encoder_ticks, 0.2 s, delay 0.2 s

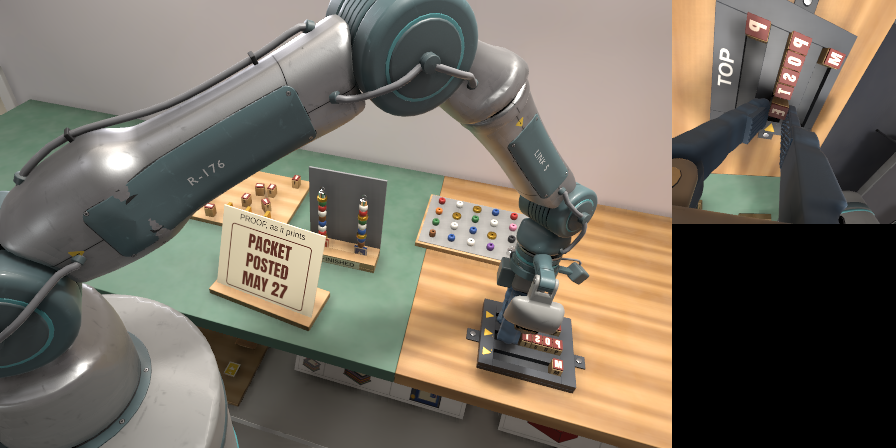R joints 68 59 79 -9 48 -135, 239 -587 40, -15 6 -99, -95 26 17, 19. Torso joints 294. Base. Camera -249 -298 686, 76 0 -65, 2 -100 2
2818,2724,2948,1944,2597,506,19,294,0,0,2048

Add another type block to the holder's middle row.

2824,2726,2956,1963,2572,488,16,294,0,0,2048
